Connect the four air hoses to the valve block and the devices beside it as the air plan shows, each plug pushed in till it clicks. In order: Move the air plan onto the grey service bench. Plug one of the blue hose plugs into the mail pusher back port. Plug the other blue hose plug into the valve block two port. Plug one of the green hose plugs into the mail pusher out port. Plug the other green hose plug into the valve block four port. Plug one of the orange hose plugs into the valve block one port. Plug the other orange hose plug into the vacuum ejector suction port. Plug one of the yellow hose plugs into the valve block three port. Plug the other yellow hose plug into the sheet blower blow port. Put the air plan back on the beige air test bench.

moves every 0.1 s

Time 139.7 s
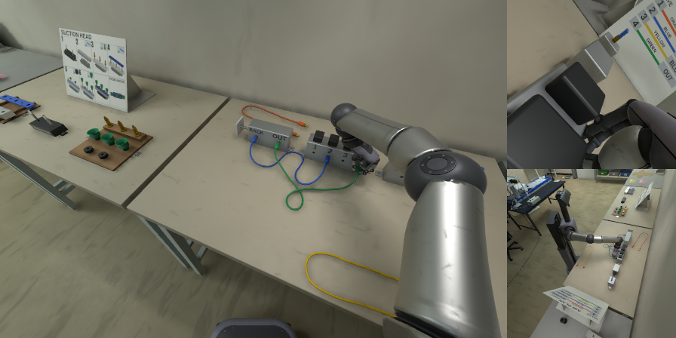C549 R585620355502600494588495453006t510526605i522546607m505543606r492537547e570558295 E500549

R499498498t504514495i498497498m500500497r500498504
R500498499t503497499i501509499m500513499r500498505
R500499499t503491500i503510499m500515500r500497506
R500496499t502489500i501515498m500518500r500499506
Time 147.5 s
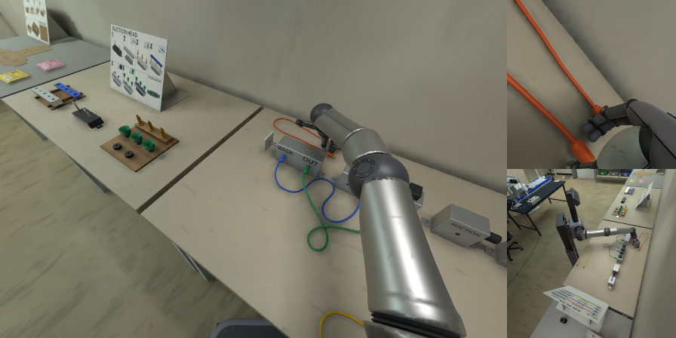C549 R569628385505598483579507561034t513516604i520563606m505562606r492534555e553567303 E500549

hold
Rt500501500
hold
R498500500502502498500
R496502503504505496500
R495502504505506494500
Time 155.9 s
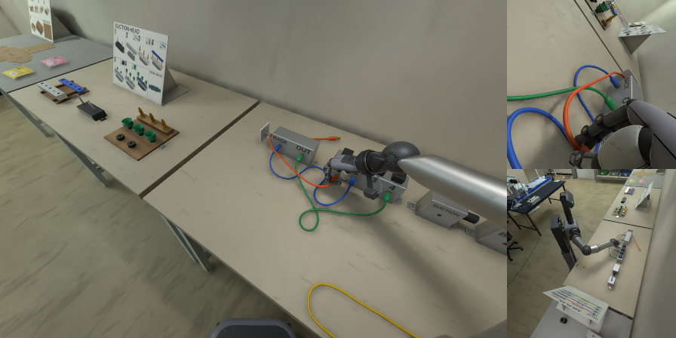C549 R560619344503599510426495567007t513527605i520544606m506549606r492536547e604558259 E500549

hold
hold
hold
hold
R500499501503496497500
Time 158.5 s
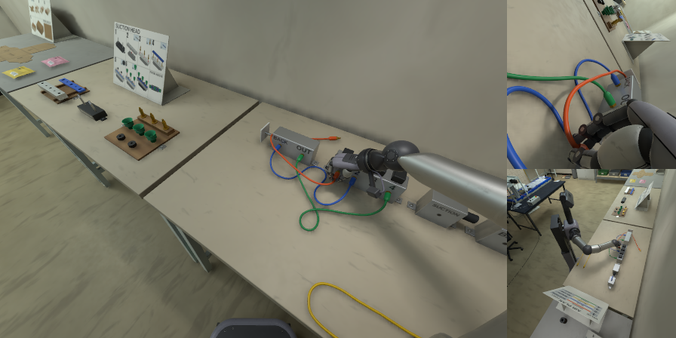C549 R564620349506598516421495561005t516528605i523542605m507549606r492536547e603558262 E500549

R508501510
R510500511
R510501512t500530486i492487494
hold
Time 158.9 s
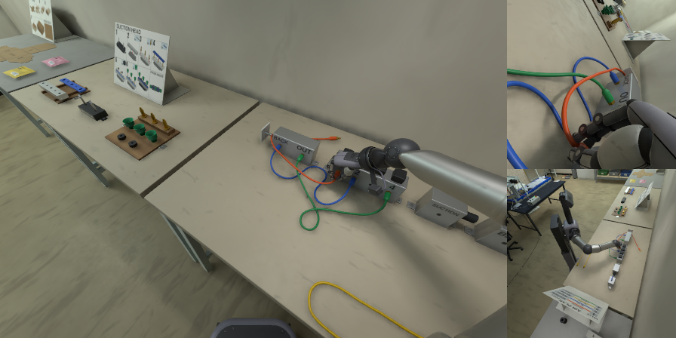C549 R566620351506599516421495561005t517528605i524543605m507549607r492536547e603559264 E500549

hold
hold
hold
R503500504
R500499501
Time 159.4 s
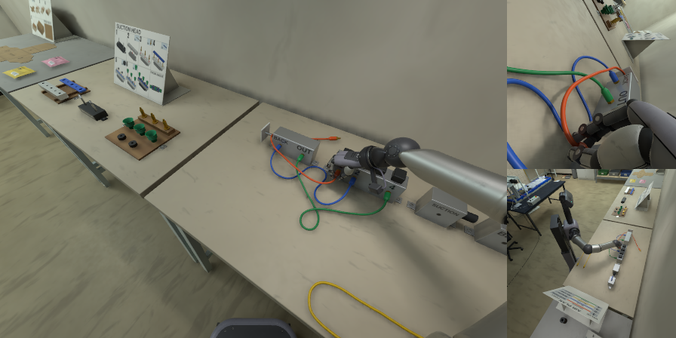C549 R566620351506599515421495561005t517529605i524543606m507550607r492536547e603559265 E500549

R497499497
R496499495
R496499495
hold
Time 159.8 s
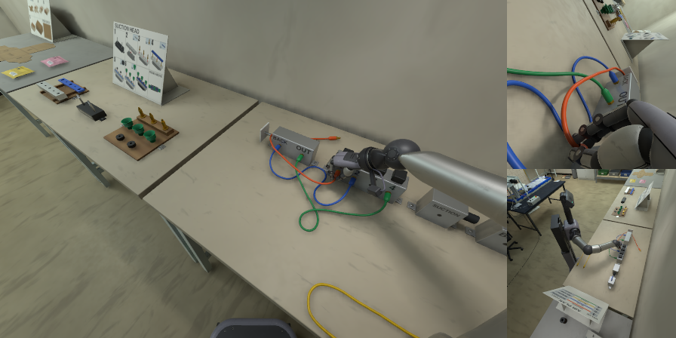C549 R564620349506598516421495562005t516529605i523542605m507549607r492536547e603558261 E500549

R497499496
R497499496
hold
hold
R499499498t500526488i494489495m497485492r500500501
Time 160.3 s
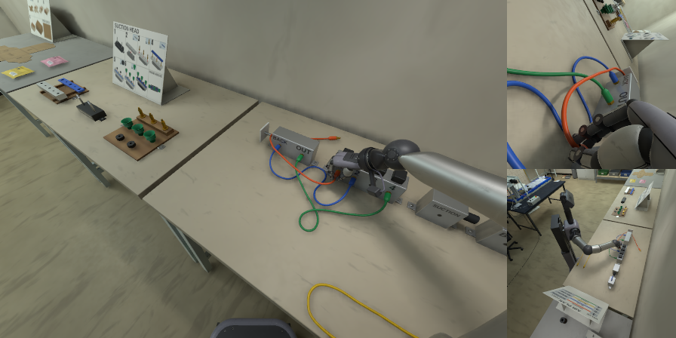C549 R564620349507598517421495562005t516528605i523542605m507549607r492536547e602558261 E500549

R500499499t498512495i496499499m499496496r500499504
R500499500t497495499i498513500m500508498r500499506
R501498500t497489500i498518500m504513499r500499506
R499492499t497487500i499518499m501513499r500499505
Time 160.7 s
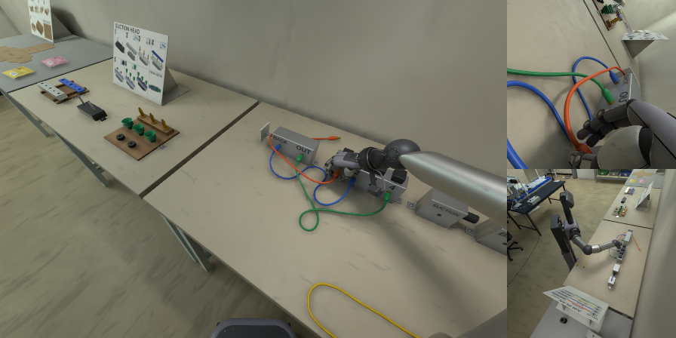C549 R564620349506598516421495562021t514523604i521555605m505557605r492534553e603558262 E500549

R498485498m501508500
R496475496t499496500i499504500m500502500
R495466494r500500501
R494457492t500501500e503495489
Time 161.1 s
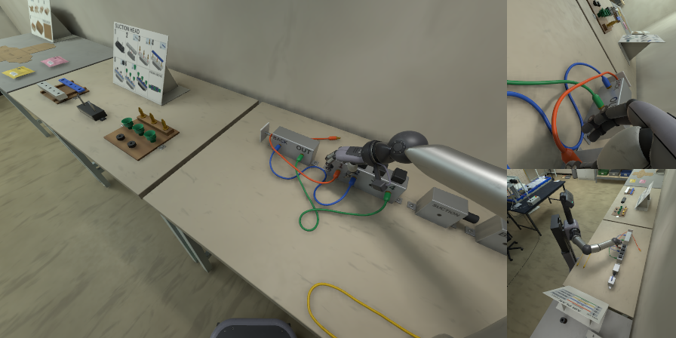C549 R563612348506598516421495562033t512516604i520562605m505562605r492534555e603557260 E500549

R494451491
R494452492
R494457493
R495466494
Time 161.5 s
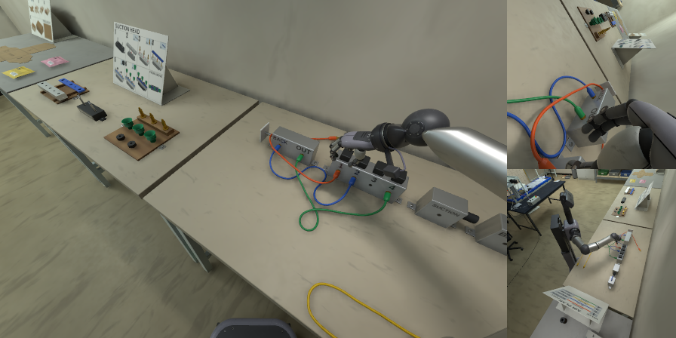C549 R562597346506598516421495562032t512517604i520562605m505562605r492534555e603554257 E500549

R496474496
R497484497
hold
hold
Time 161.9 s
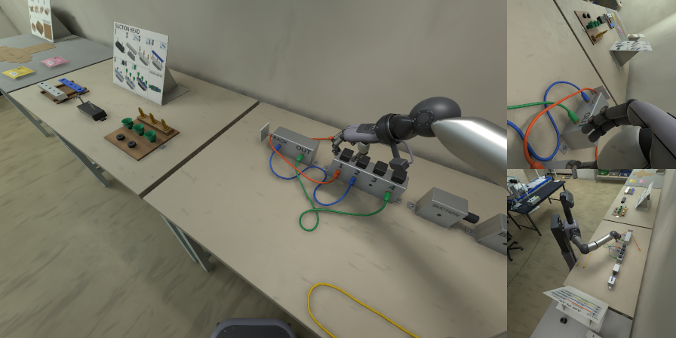C549 R561592345506598516421495562032t512517604i520562605m505562605r492534555e603553256 E500549

hold
R499499500
hold
B501496500
B505485500
B511469499
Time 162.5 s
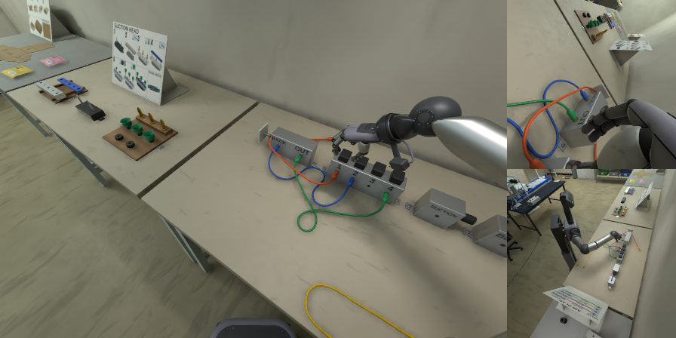C549 R562592345507598516421495562032t512517604i520562605m505562605r492534555e605553257 E500549

B515456498
B517451498
B516454499
B513463499
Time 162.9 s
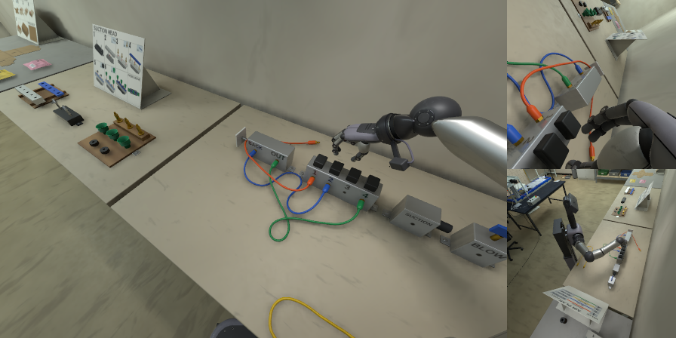C549 R561593345506599516421495562032t512517604i520562605m505562605r492534555e600553255 E500549

B508478500
hold
hold
hold
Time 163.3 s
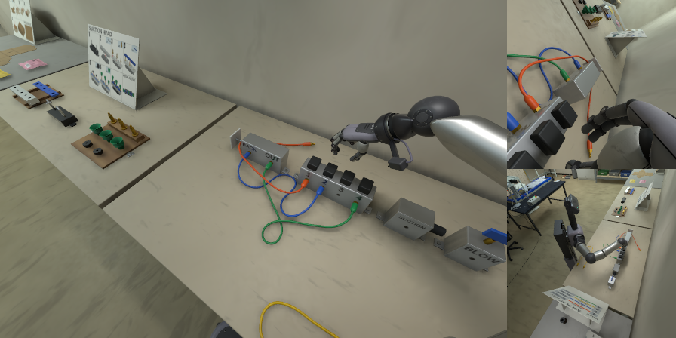C549 R561592345506598516421495562032t512517604i520562605m505562605r492534555e603552256 E500549

hold
hold
hold
hold
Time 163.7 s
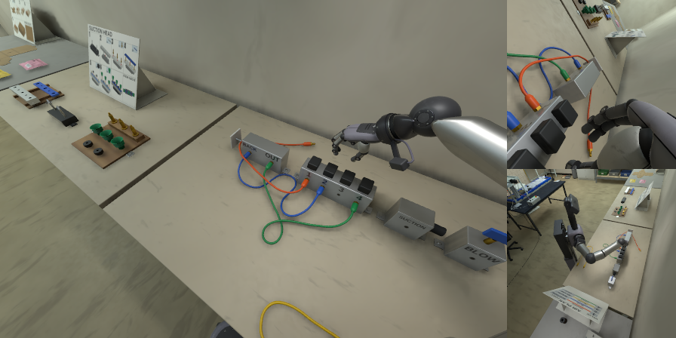C549 R561592345506598516421495562032t512517604i520562605m505562605r492534555e603553256 E500549

hold
R497500510500505500500
R495500523500510500500
R491500541500517500500
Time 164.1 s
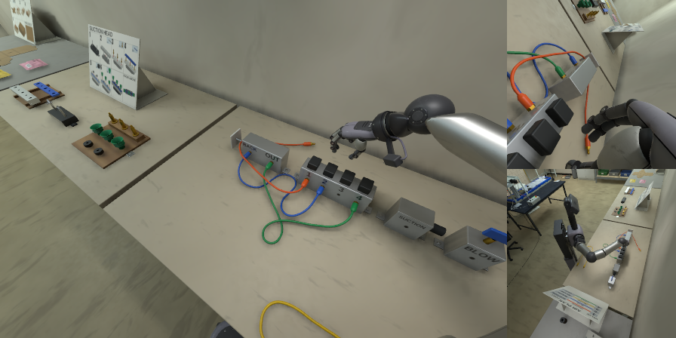C549 R561592348507599516424495565032t512517604i520562605m505562605r492534555e602551258 E500549

R488500554500522500500
R486501564500527500500
R486502570500530500500
R485501573501531500500e442485557
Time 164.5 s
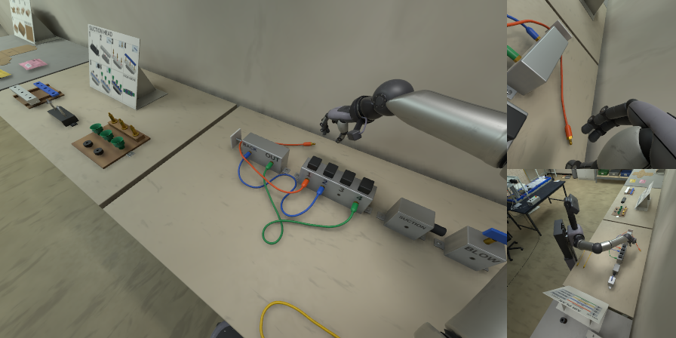C549 R557593369511599511448496585032t512517604i520562605m505562605r492534555e590542272 E500549

R485501574501532500500e436496558
R484505573501532500500e431511559
R484512569501531500500
R486526557502530500500
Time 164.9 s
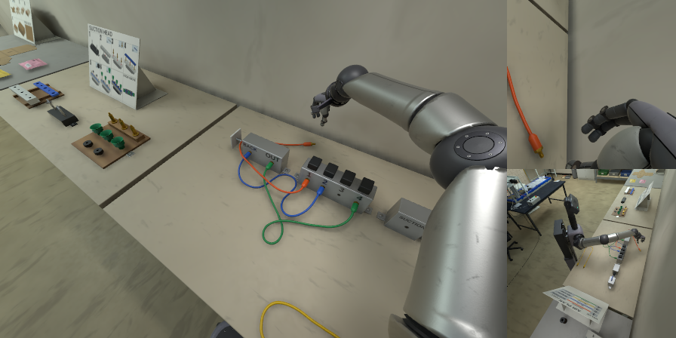C549 R553595392514599506480497598032t512517604i520562605m505562605r492534555e569543291 E500549

R489539541502527500500
R493547524502521500500
R496548511502515500500
R498542504
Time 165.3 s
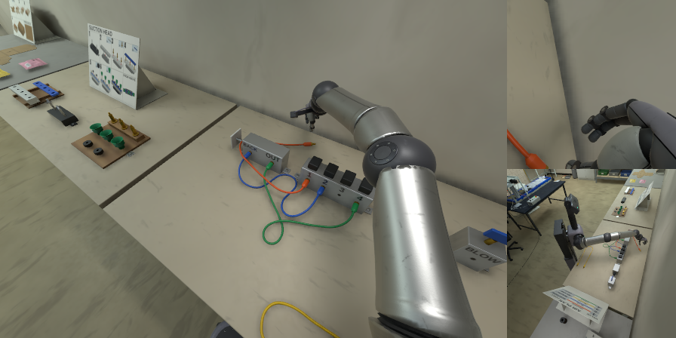C549 R551610400515599504502495600032t512517604i520562605m505562605r492534555e554555301 E500549

R499535501
R500523500
hold
hold
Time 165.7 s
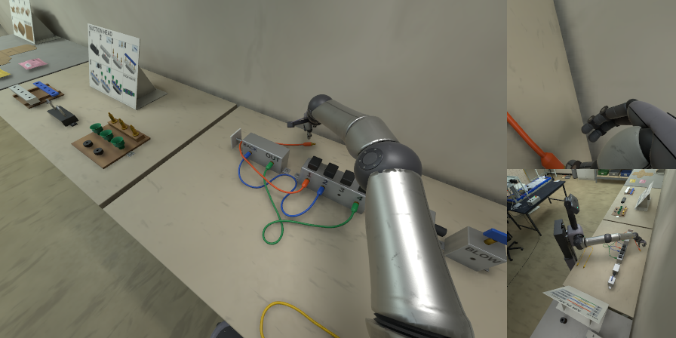C549 R551618400515599505504495600032t512517604i520562605m505562605r492534555e553559302 E500549

hold
hold
R496507495
R493516491
R492522489
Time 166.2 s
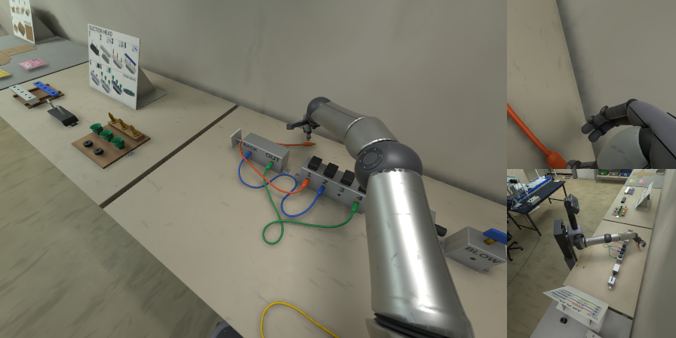C549 R551619400515599505504495600032t512517604i520562605m505562605r492534555e553558302 E500549

R493524490
R496521493
R497518495499500500500
R499511497
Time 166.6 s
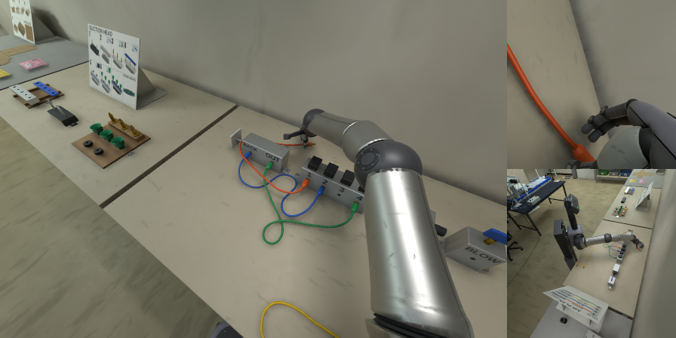C549 R549627397515599505504495600032t512517604i520562605m505562605r492534555e553559302 E500549

hold
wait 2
Rt501500500
hold
Rt501504500i500496500m500496500
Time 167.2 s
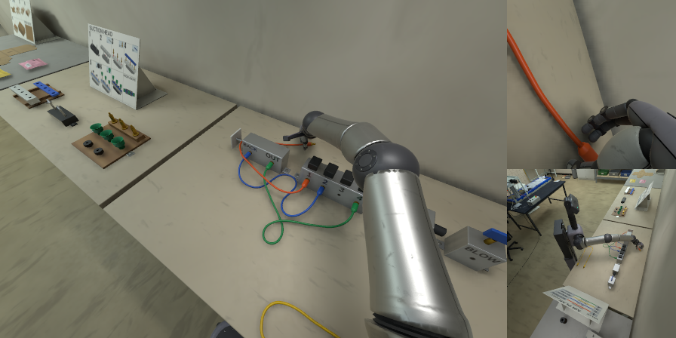C549 R549628397515599504504495600031t512518604i520562605m505562605r492534555e553560302 E500549

hold
Ri500496500m500496500
Rt500504500i500495500m500496500
Rt500504500m500496500
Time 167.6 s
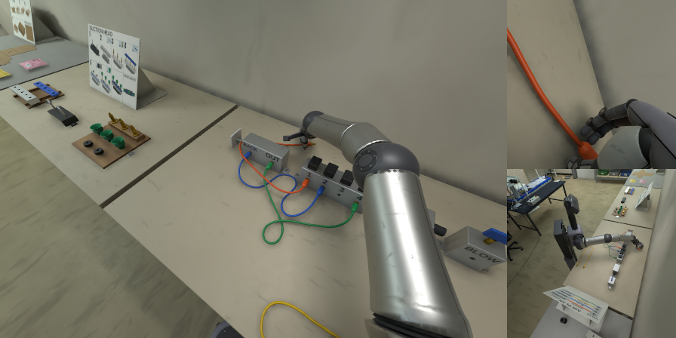C549 R549628397515599504504495600024t512520604i520557605m505557605r492534555e553560302 E500549

Rt500504500i500495500m500496500
Rt500504500i500495500m500496500
Rt501504500i500495500m500496500
Rt501504500i500495500m500495500
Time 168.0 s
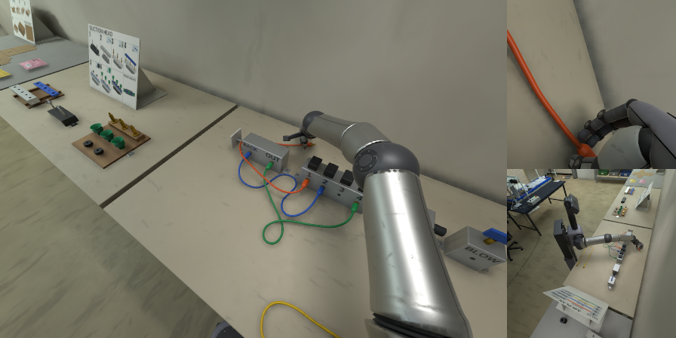C549 R549628397515599504504495600017t512523604i520552605m505553605r492534555e553560302 E500549

Rt501505500i500495500m500495500
Rt501505500i500495500m500495500
Rt501500500i500495500m500501500
Rt500502500i500496500m500499500
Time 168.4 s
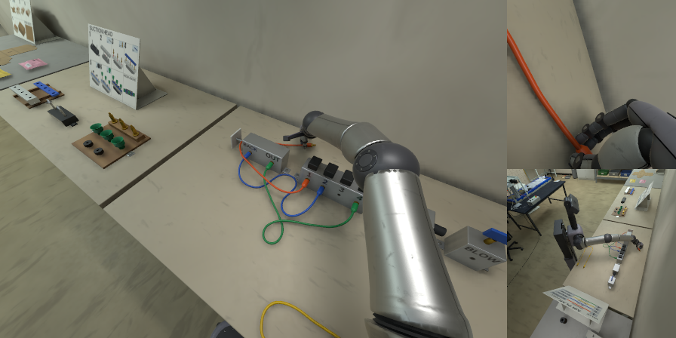C549 R549628397515599504504495600010t512525605i520546606m505550606r492534555e553559302 E500549

Rt501508498i500498499m500496498
Rt501512497i499496498m500493498r500500498
Rt502515496i499496498m500492497
R499496500r500500497
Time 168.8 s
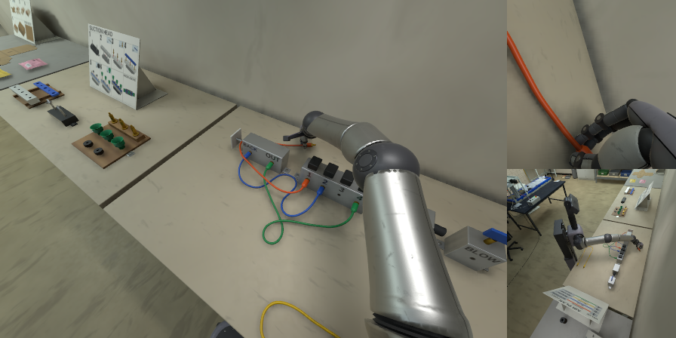C549 R549628397515599504504495600008t512526605i520544605m506549606r492534554e553560302 E500549

R499486500
R499471500t501513496r500500498
R498455499t501510498i499497499m499494498r500500498e506478493
R495442497r500500498e505471490
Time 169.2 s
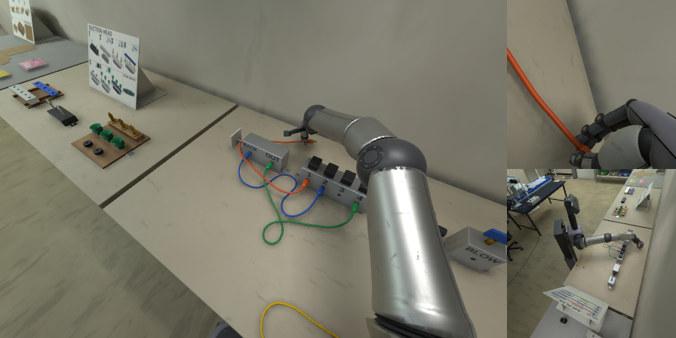C549 R549622397515599504504495600008t513527605i520544605m506550606r492534552e553556301 E500549

R490435494r500500498e503467488
R479439487500497500500i499496498m499493497r500500498e503463486
R465451478500491500500
R455463469500485501500
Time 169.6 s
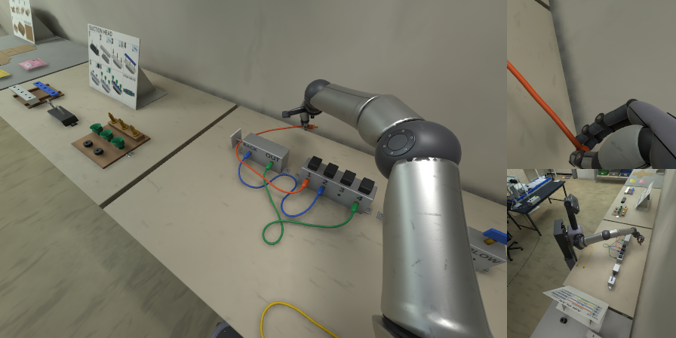C549 R544603394515599505501495600008t513527605i520545605m505549606r492534549e554544297 E500549

R451467462500482502500t500511497i499495499m500493497r500501499
R450466458500480502500t500512496m500492497
R451464456499479502500t501513496i499494498
R453465453499479502500t501514495m500491496r500501499
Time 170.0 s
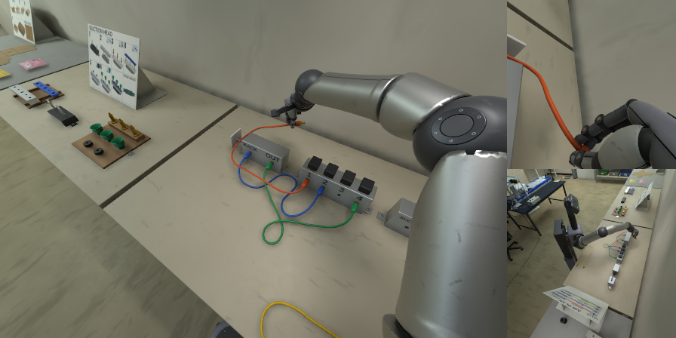C549 R530594383513599507483495598007t513527605i520544606m505549606r492535548e557532289 E500549

R455469449499478502500
R458475445499478502500i499494498e519481473
R460482440498478502500r499501499e521485474
R463489437498479502500e522488475
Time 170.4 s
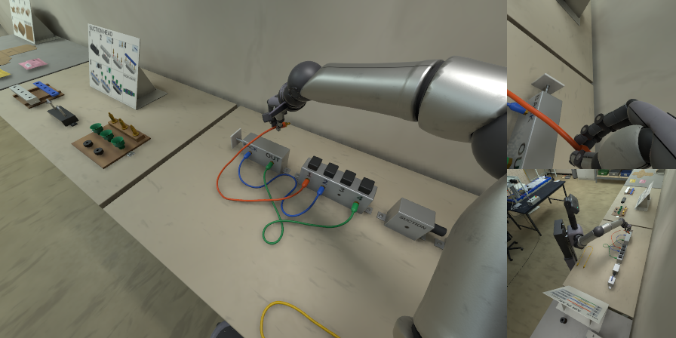C549 R515584365508599509458495591007t513527605i520544605m507549606r492536547e563524280 E500549

R465495435498479502500e521490476
R468500434498479502500e521492477
R470503434498479501500e520495480
R473504437498480501500
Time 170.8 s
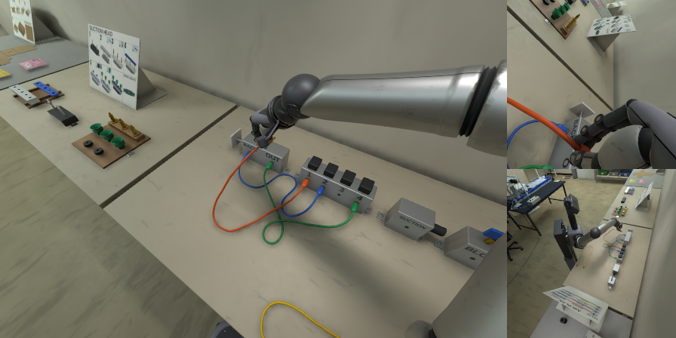C549 R504583345505599509438495579007t513527605i521543605m507549606r491537547e569521273 E500549

R476504444498482501500
R481504457498486501500
hold
R494501489t500513497m498492497
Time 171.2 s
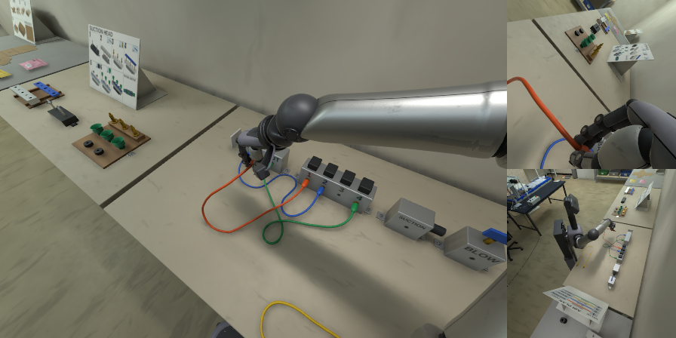C549 R498585330502600509426496567007t513527605i521543605m507549606r491537547e572521269 E500549

Rt500511497i498496498m498493497
hold
R499500499r500499501
Ri499496499m500493497
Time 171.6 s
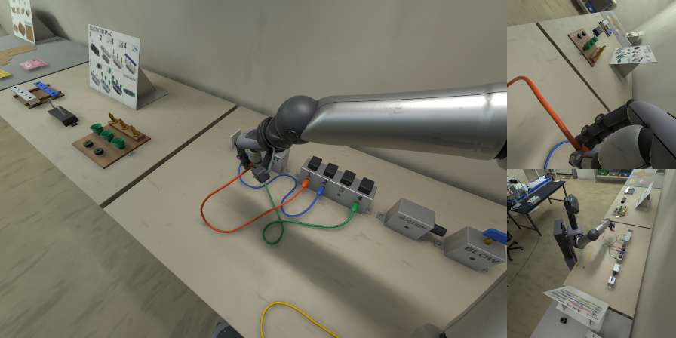C549 R497585329502600508425496567007t513526605i520544605m505549606r491536547e573521269 E500549

hold
hold
B494495496
B484487488
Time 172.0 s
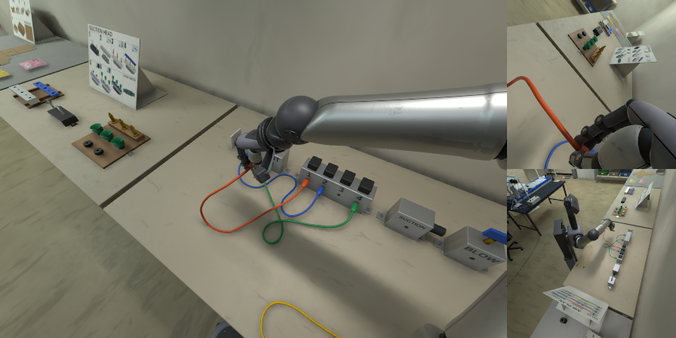C549 R498585328502600508425496567007t513526605i520544606m506549606r491536548e573521268 E500549

B471478480
B461471473
B454465468
B451462465
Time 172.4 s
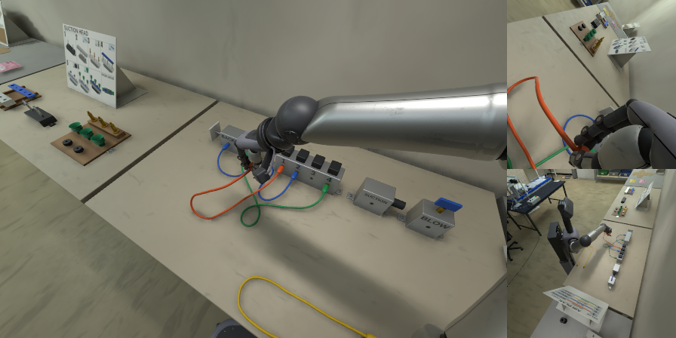C549 R498585328502600508426496567007t513526605i520544606m506549606r491536548e573521268 E500549

B450462465
B453465467
B459469471
B468476477
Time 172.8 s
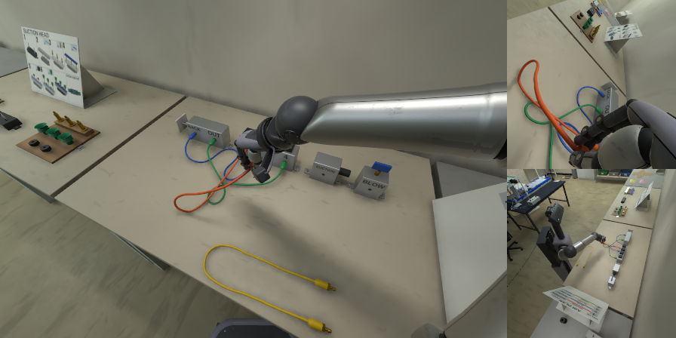C549 R497585329502600508426496567007t513526605i520544606m506549606r491536548e572521270 E500549

B479484484
B490493493
hold
hold
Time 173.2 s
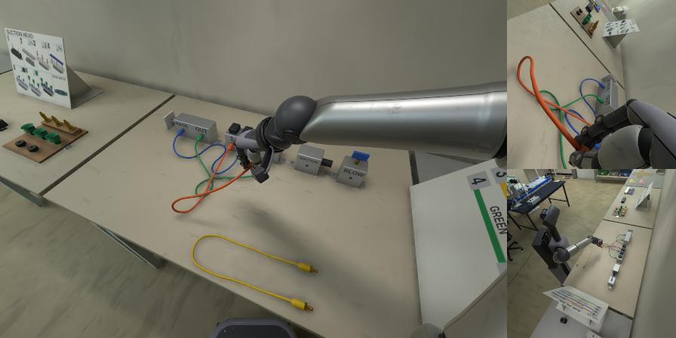C549 R497585329502600508425496567007t513526605i520544606m506549606r491536548e572521270 E500549

hold
hold
hold
hold
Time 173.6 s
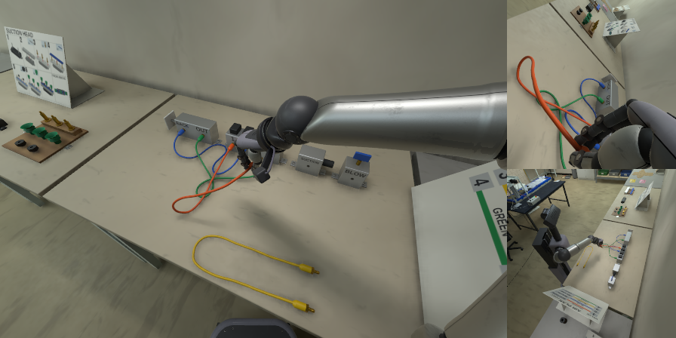C549 R497585329502600508426496567007t513526605i520544606m506549606r491536548e573521269 E500549

hold
R507506502500499500500
R516513505500498500500
R528523509500496500500
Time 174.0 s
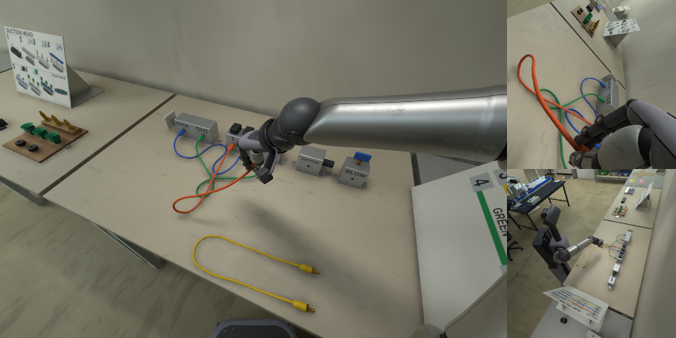C549 R499586329502600508425496566007t513526605i520544606m506549606r491536548e574522269 E500549

R537530512500495500500
R544536514500494500500
R548539515500494500500
R550540516500494500500
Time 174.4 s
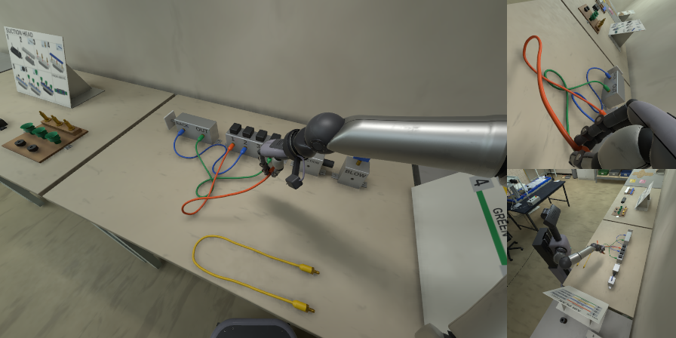C549 R512597333501600508421496561007t513526605i520544606m506549606r491536548e584531270 E500549

R550541516500493500500
R550541517499493500500
R547539518499494500500
R542534521500494500500t501513496i499495498m499492497
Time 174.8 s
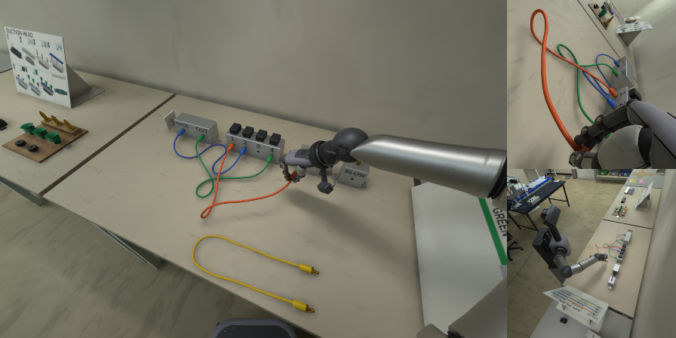C549 R528610339500600507417496555007t513526605i520544606m506549606r491536548e593545270 E500549

R534528523500495500500t501514496r500501499
R524520522i499494497m499491496
R516513520t501515496
R508507513
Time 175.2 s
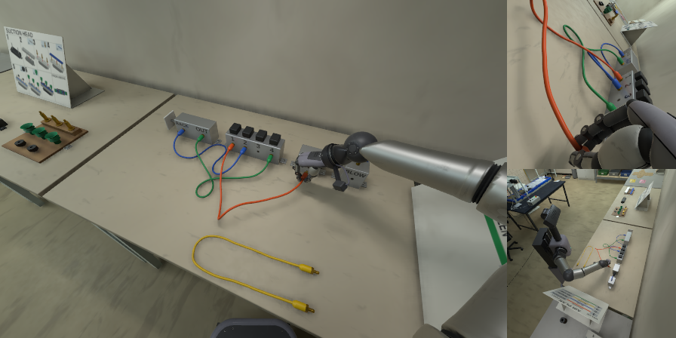C549 R538618346499600507415496552007t513527605i520543605m505549607r491536547e595553273 E500549

R503503507t500513496i498496498m500493496
Rt500510497i499497499m500494497
Rt500509498r501499502
Rm500494498
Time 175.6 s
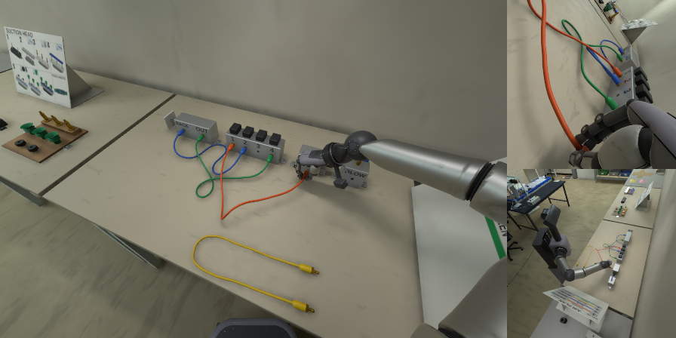C549 R539619348499600507414496552007t513527605i520544605m505549606r491537547e595554274 E500549

hold
R499498499503499499500r500499501
R500498499506497497500r500499501
R500499499509495496500
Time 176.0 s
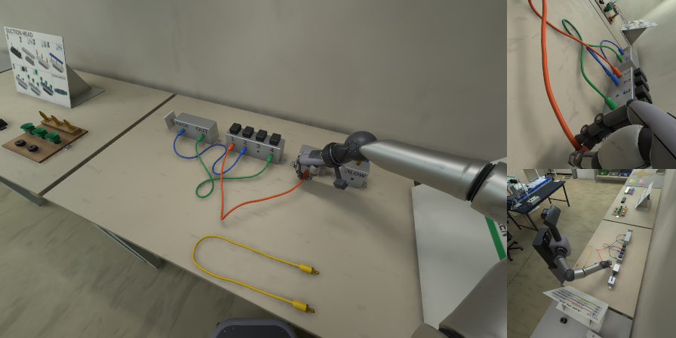C549 R539619348500600509414495551008t513526606i521544605m506549607r492535549e595554273 E500549

R500499500511494495500e505503494
R500499500512493495500
R500499500512493495500
R500500500510494496500
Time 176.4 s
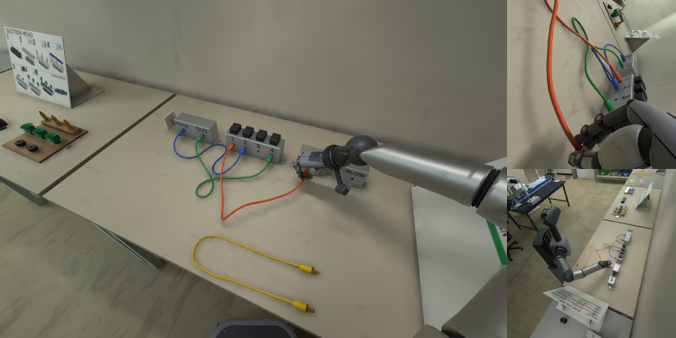C549 R539619349504597522410494544008t513526606i521544605m506549607r492535550e596554271 E500549

R501502502507497497500
R501503503
R501504504
R501504504
